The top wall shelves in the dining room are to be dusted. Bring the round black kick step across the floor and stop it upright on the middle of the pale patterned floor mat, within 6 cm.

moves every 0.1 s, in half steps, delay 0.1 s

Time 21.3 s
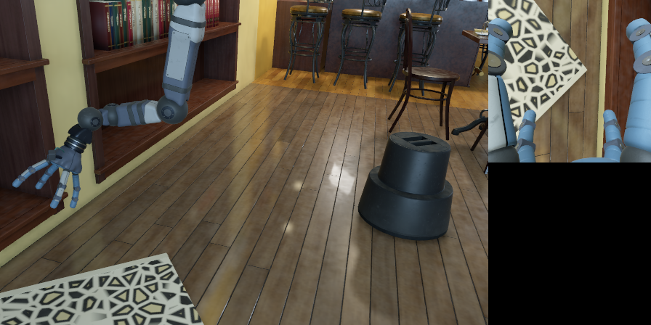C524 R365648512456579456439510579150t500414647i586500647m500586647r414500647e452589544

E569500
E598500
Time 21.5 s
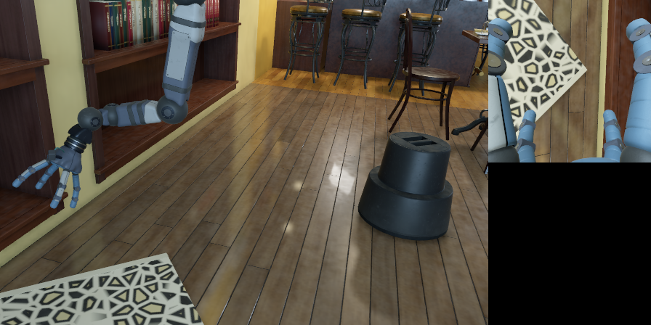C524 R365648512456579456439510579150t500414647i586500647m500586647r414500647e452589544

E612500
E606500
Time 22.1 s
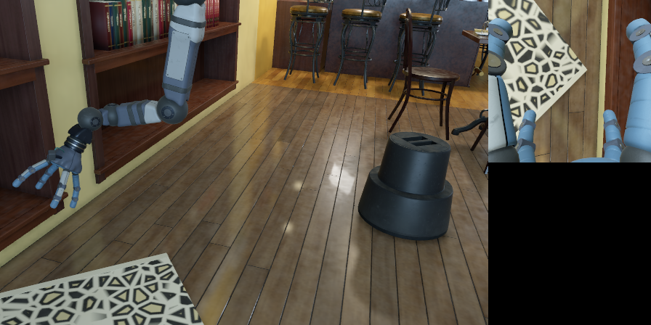C524 R365648512456579456439510579150t500414647i586500647m500586647r414500647e452589544

hold
hold
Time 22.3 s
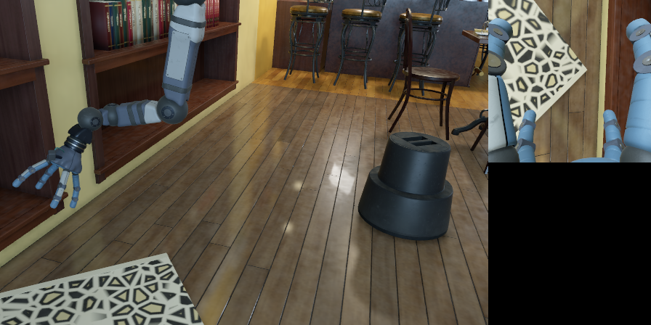C524 R365648512456579456439510579150t500414647i586500647m500586647r414500647e452589544

hold
hold
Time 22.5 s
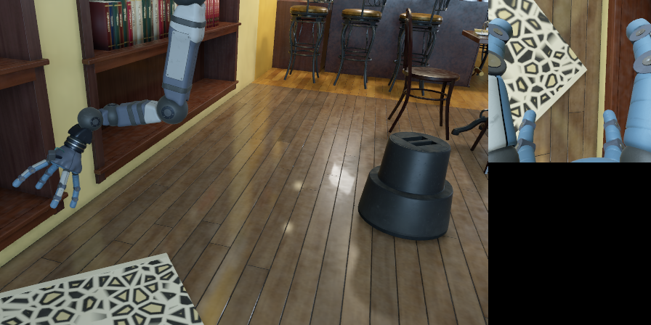C524 R365648512456579456439510579150t500414647i586500647m500586647r414500647e452589544

B499501501
B496504503
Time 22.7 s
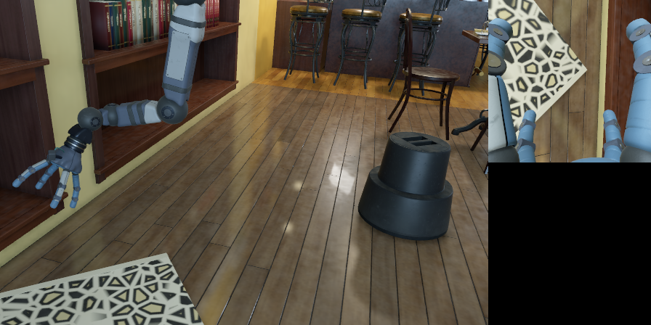C524 R365648512456579456439510579150t500414647i586500647m500586647r414500647e453589544

B492509506
B487515510
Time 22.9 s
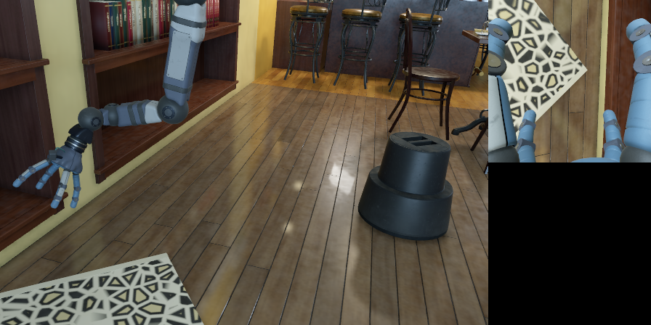C524 R366648512457579456439510578150t500414647i586500647m500586647r414500647e454589545

B482520514
B477525518
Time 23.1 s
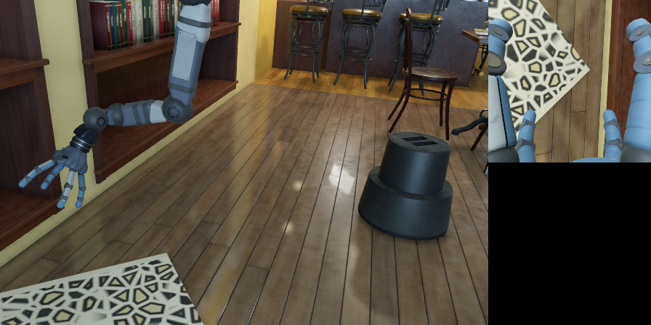C524 R372648513458579455437510577150t500414647i586500647m500586647r414500647e459589547

B472529521
B468533524
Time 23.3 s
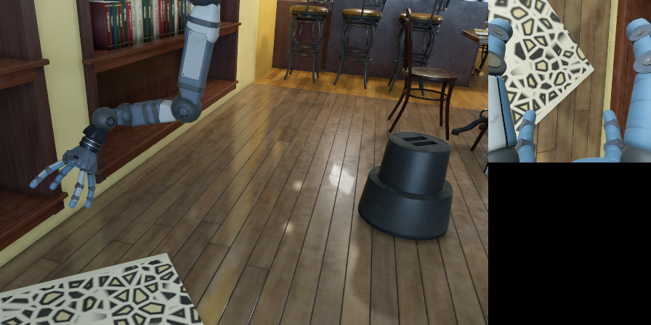C524 R381648513459579454435510575150t500414647i586500647m500586647r414500647e467589551

B465537527
B462541529
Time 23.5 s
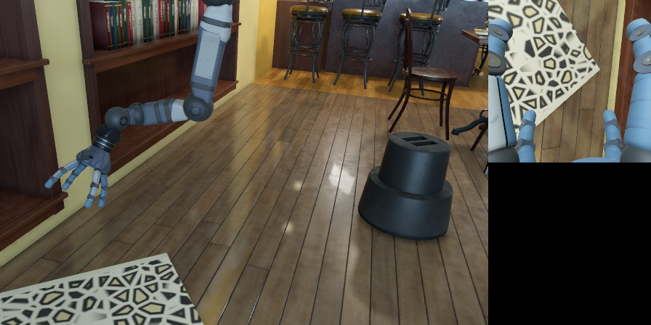C524 R391648515461579452432510573150t500414647i586500647m500586647r414500647e476589555

B458544532
B455547534
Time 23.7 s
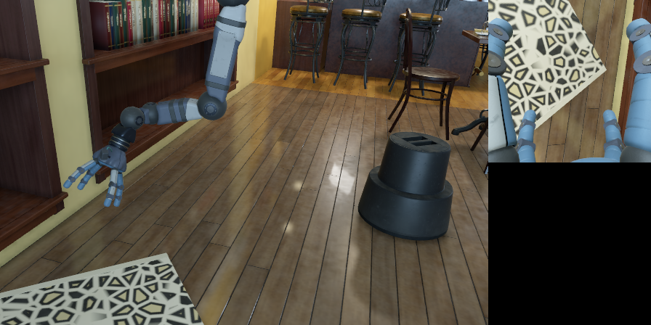C524 R404648517463579451429510569150t500414647i586500647m500586647r414500647e487589561

B453549536
B451551537
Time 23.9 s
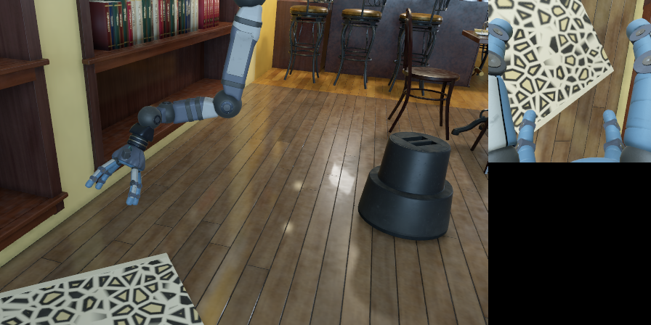C524 R419648520466579449425510565150t500414647i586500647m500586647r414500647e499589569

B450552538
B449553538
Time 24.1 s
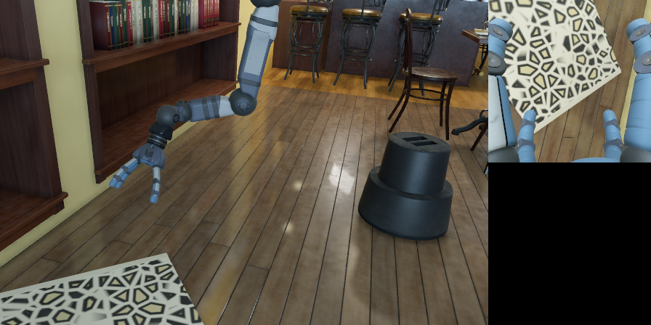C524 R434648524469579447421510561150t500414647i586500647m500586647r414500647e511589577

B449553538
B449553539
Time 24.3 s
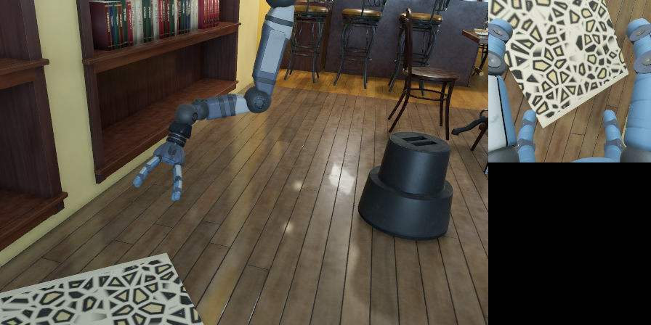C524 R450648530472579445418510557150t500414647i586500647m500586647r414500647e523589587

B449552539
B450551538
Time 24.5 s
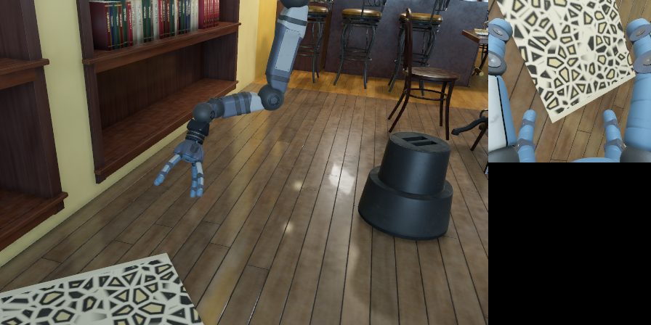C524 R464648535475579444415510552150t500414647i586500647m500586647r414500647e535589597

B452550536
B454548534
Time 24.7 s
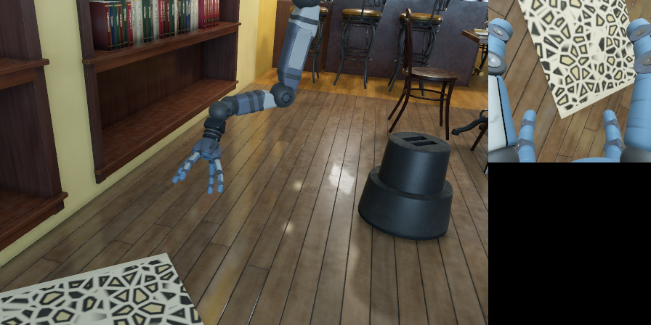C524 R478648542478579443412510547150t500414647i586500647m500586647r414500647e545589607

B457545533
B460542531
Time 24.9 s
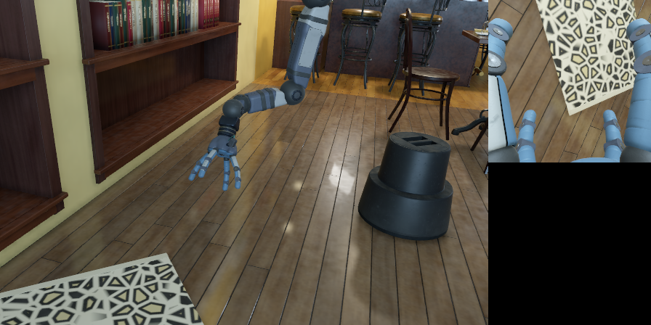C524 R491648549481579441410510543150t500414647i586500647m500586647r414500647e554589617

B463539528
B467535525
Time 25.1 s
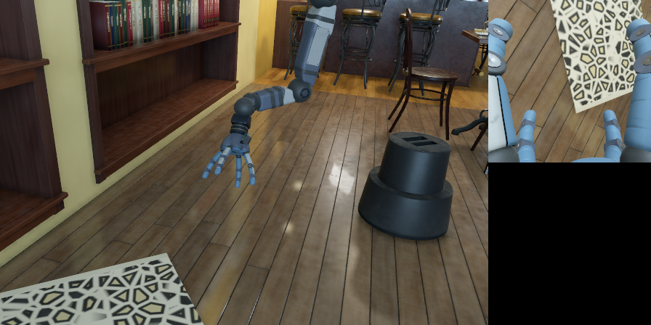C524 R501648555484579441408510539150t500414647i586500647m500586647r414500647e561589626

B471531523
B475527520
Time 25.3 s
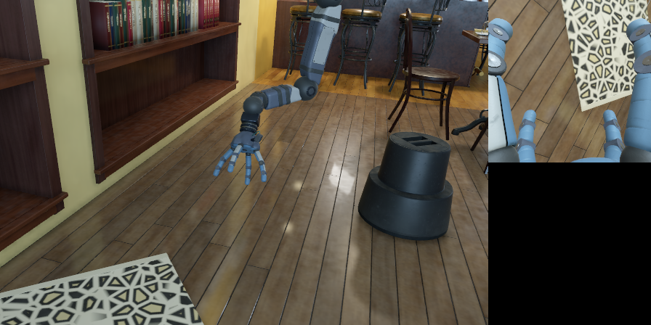C524 R509648560486579440407510535150t500414647i586500647m500586647r414500647e567589633

B479523516
B484518512
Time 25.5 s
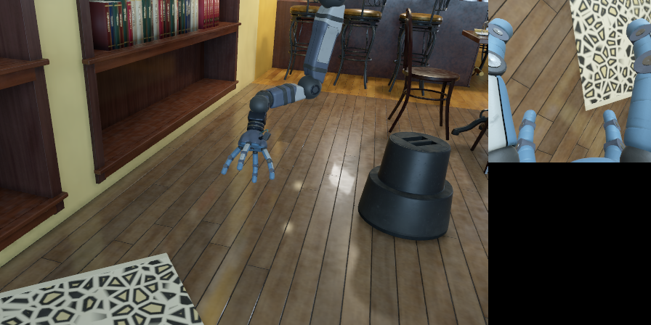C524 R515648564487579440406510533150t500414647i586500647m500586647r414500647e571589639

B489512508
B494507505
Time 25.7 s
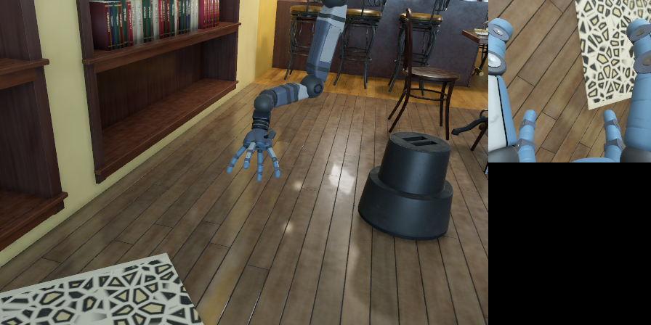C524 R518648567488579440406510532150t500414647i586500647m500586647r414500647e573589642

hold
hold
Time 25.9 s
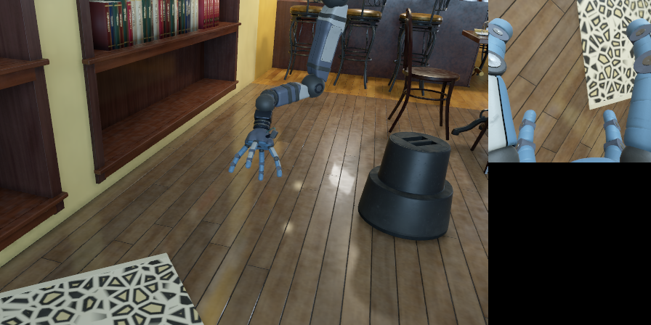C524 R518648567488579439406510531150t500414647i586500647m500586647r414500647e573589642

hold
hold
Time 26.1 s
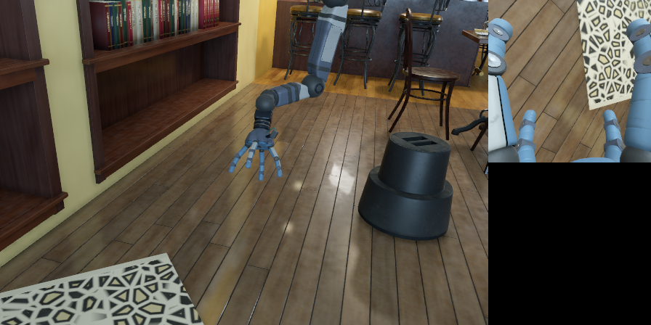C524 R518648567488579439406510531150t500414647i586500647m500586647r414500647e573589642

hold
hold
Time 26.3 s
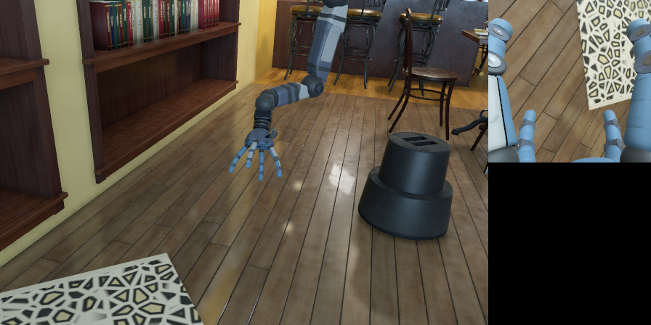C524 R518648567488579439406510531150t500414647i586500647m500586647r414500647e573589642

hold
R516500488501500498500t500503500i498500500m500498500r502500500
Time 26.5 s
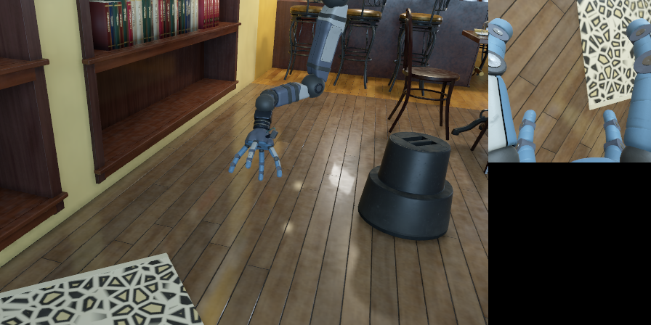C524 R518648567488579439406510531150t500414647i586500647m500586647r414500647e573589642

R536502477t500506500i494500500m500494500r506500500
R563502462502498497500t500509500i491500500m500491500r509500500
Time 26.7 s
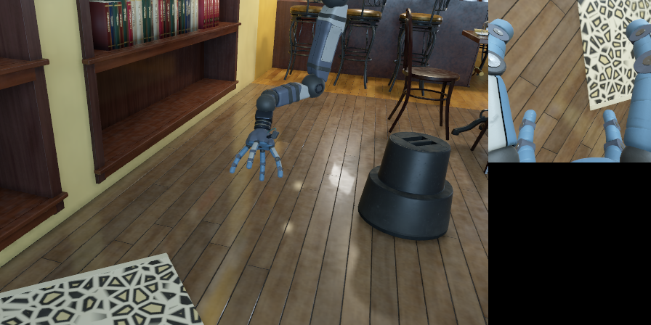C524 R521648565489579440406511532150t500417647i583500647m500583647r417500647e575589642

R583502455503498495500t500510500i490500500m500490500r510500500
R595498455504496493500t500509500i490500500m500490500r510500500
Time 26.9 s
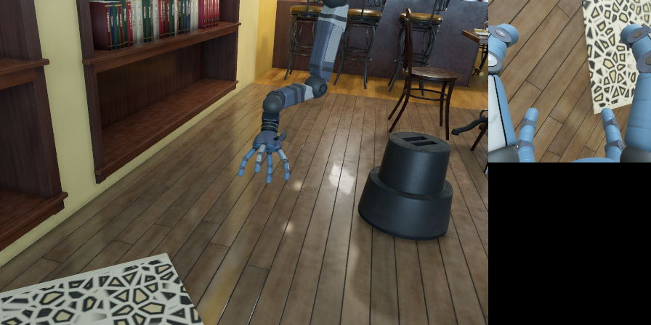C524 R530648560491580441406512531137t500424647i576500647m500576647r424500647e578589643

R601498461504494493500t500507500i489500500m500489500r511500500
R602496466503494495500t500505500i489500500m500489500r511500500
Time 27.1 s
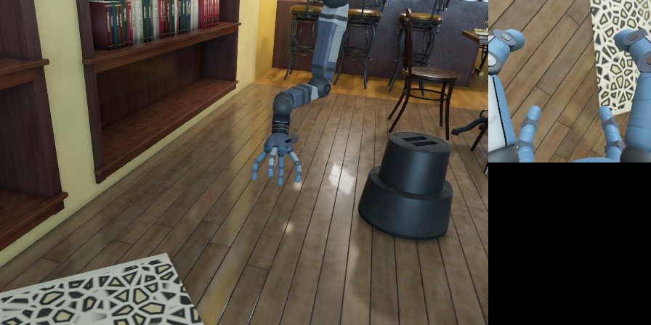C524 R541648555494581442405514529125t500429647i570500647m500570647r430500647e581590644

R605496472503492495500t500505500i489500500m500489500r511500500
R607496478503492495500t500506500i489500500m500489500r511500500
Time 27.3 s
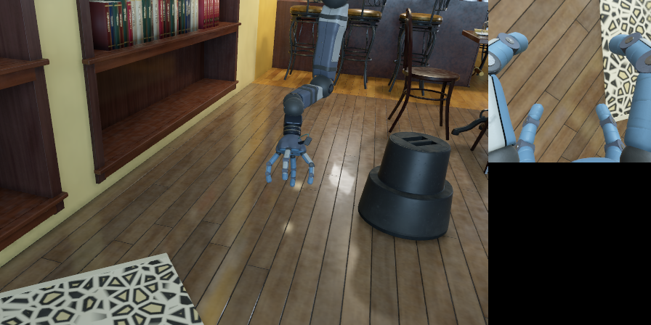C524 R552648552497582443405515527115t500432647i563500647m500563647r437500647e583590645

R607496482503490495500t500507500i489500500m500489500r511500500
R607494490501488494500t500508500i489500500m500489500r511500500
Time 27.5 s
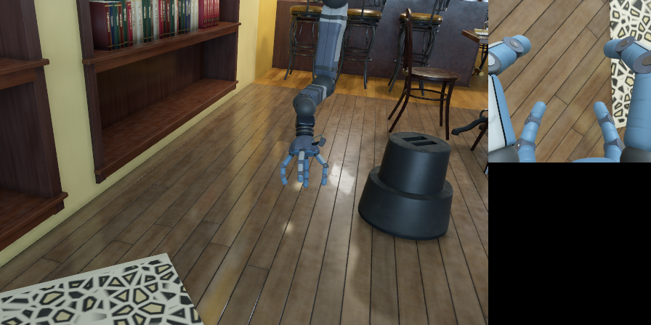C524 R564647550500583444404516524105t500436647i557500647m500557647r443500647e585590647

R610494496501488494500t500509500i489500500m500489500r511500500
R609494502503488495500t500509500i489500500m500489500r511500500
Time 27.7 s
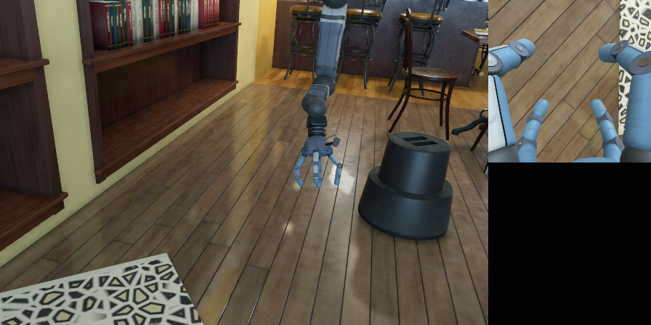C524 R575647550504583445404518520093t500442647i550500647m500550647r450500647e585590649

R609494507503486495500t500509500i495500500m500495500r505500500
R608492513504484493500t500508500i496500500m500496500r504500500
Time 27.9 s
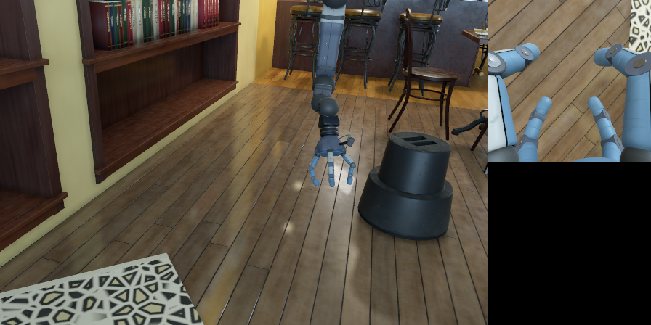C524 R587646551508584446403520516082t500447647i545500647m500545647r455500647e585590651

R607492517504482493500
R604494523503482495500t500505500
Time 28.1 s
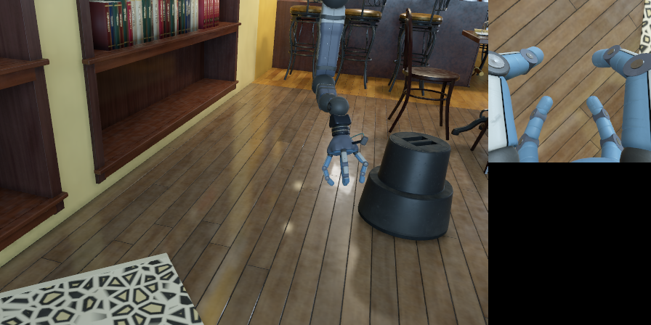C524 R599645553513584448403522510077t500452647i544500647m500544647r456500647e585590651

R604496527503482495500t500502499
R603494533503480495500t500505499i493500498m500493498r507500498
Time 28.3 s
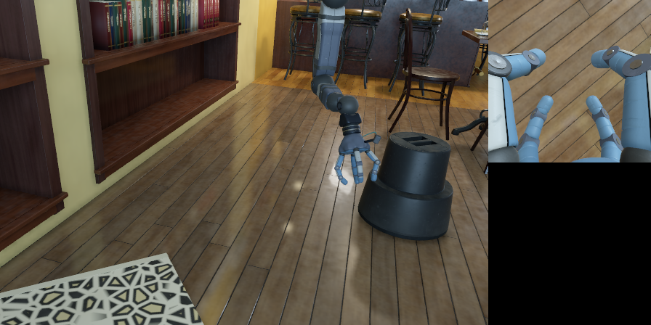C524 R610645555518585450403523504074t500454647i544500647m500544647r456500647e584590652

R603494538503480495500t500502500i499500500m500499500r501500500
R601496541503478495500t500502500i497500499m500497499r503500499
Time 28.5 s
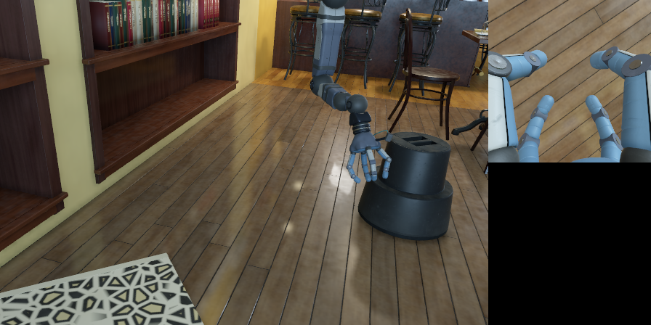C524 R621644559523585452403524498068t500456646i540500646m500540646r460500646e584590652

R600496547505478496500i503500500m500503500r497500500
R596496550505478496500m500502500
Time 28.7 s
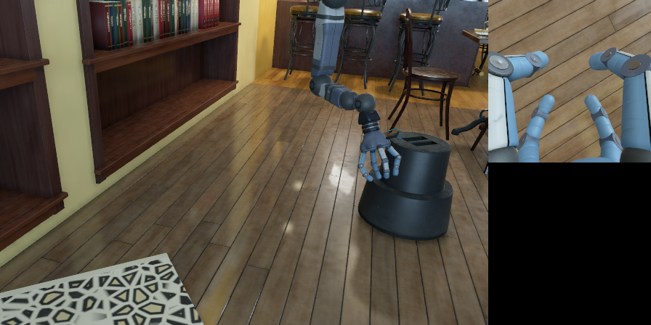C524 R632643564527585456404526490068t500456646i541500646m500541646r459500646e583590651

R594496553505476496500
R591496559505476496500
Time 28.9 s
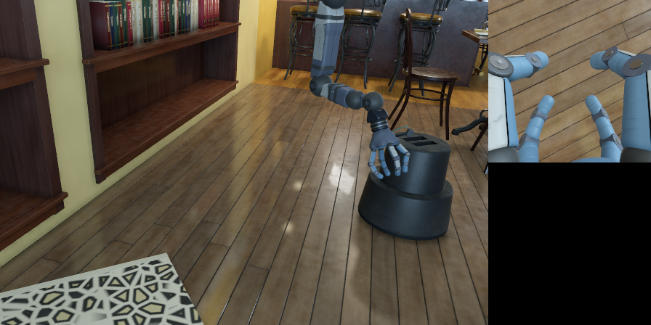C524 R642643570532586459405527483070t500457646i543500646m500542646r457500646e583590650

R591498563505476496500
R588498568504474498500
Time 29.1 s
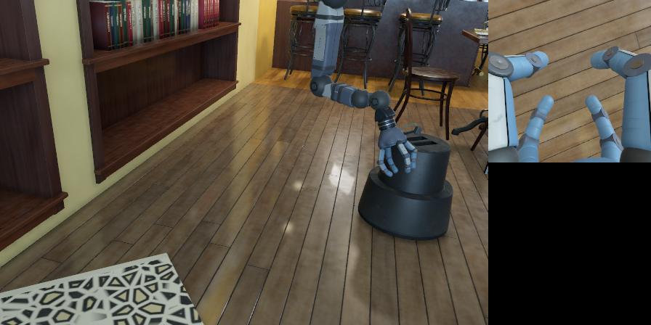C524 R651643577536586464407528475070t500457646i543500646m500542646r457500646e584590649

R584498571504474498500
R579498575505474498500
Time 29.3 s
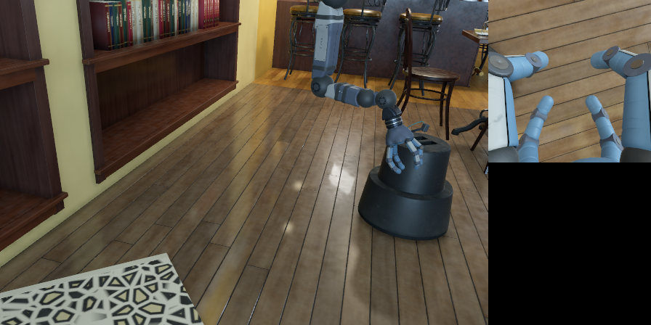C524 R660642585540586468410529467070t500457646i543500646m500542646r457500646e585590648

R576500577505474498500
R574500581504474498500
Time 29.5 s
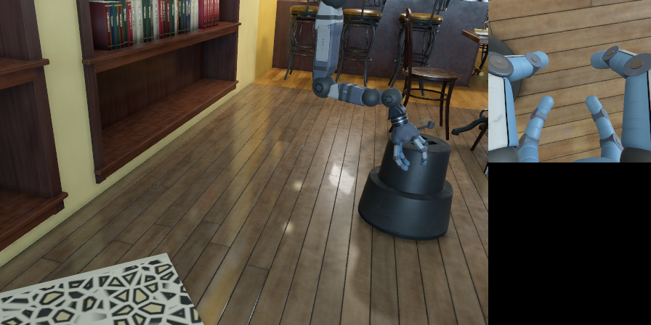C524 R669642593543586474414530459070t500457646i543500646m500542646r457500646e586590647

R570500583504474498500
R566498586504474500500
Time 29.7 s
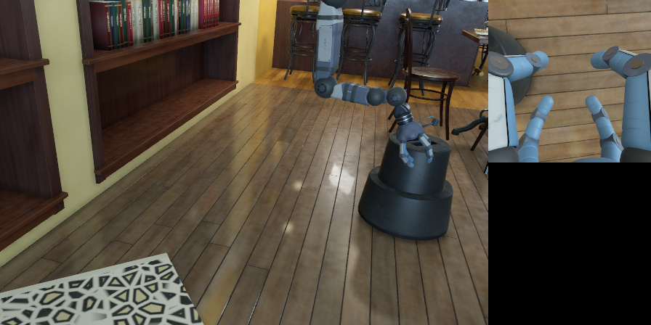C524 R676642602545586479418531451070t500457646i543500646m500542646r457500646e588590646

R563498588504474500500
R561498592503474499500
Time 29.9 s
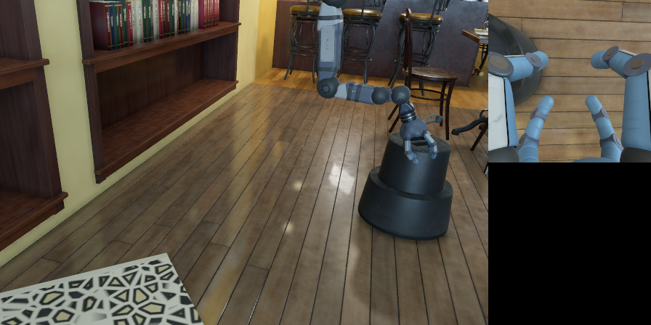C524 R683642611547587484423531444070t500457646i543500646m500542646r457500646e591590645

R556500596503474499500
R551500596504474500500
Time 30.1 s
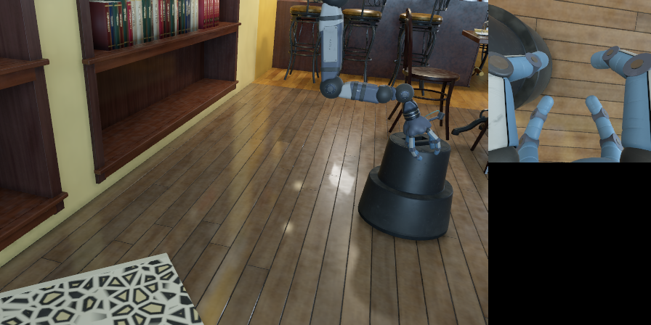C524 R689642622548587489429532437070t500457646i543500646m500542646r457500646e594589645

R549498597504474500500
R543498598503472502500
